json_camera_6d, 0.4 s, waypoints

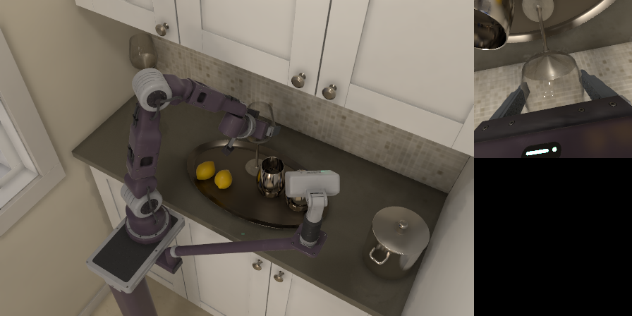R 71 -102 1411, 34 -8 94, -89 -34 29, 98. Camera 2116, 0 -65 -76
{"arm": {"position": [0.071, -0.102, 1.411], "rotation": [-0.297, 0.936, 0.187, -0.894, -0.341, 0.291], "gripper": 0.098}}

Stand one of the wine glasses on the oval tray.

{"arm": {"position": [0.071, -0.100, 1.412], "rotation": [-0.294, 0.938, 0.184, -0.896, -0.337, 0.289], "gripper": 0.110}}
